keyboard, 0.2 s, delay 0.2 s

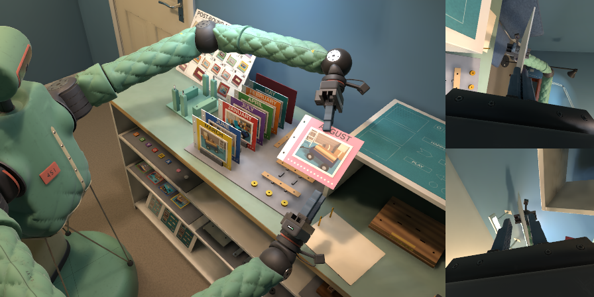R 258 743 634, 55 -57 61, 44 82 38, 31. L 299 646 804, -20 50 -84, -44 -82 -38, 1. Base. Camera 1758, 1 67 74, 100 -1 0

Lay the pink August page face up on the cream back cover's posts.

R> d8 r8 w8 L> x1
